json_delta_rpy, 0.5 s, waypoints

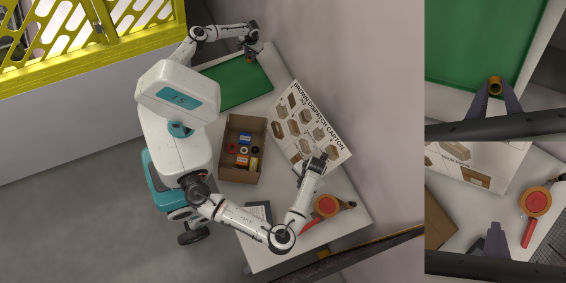R 481 -279 168, 0 0 -100, 34 -94 0, 0. L 572 494 23, 6 4 -100, -51 86 0, 30. Base. Camera 3 -551 1664, 12 37 -92, 94 -33 -1

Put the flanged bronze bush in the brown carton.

{"left": {"position": {"x": -16.1, "y": -27.3, "z": 72.4}, "rotation": {"roll": 0.0, "pitch": 0.3, "yaw": 6.3}, "grip": 0.01}}
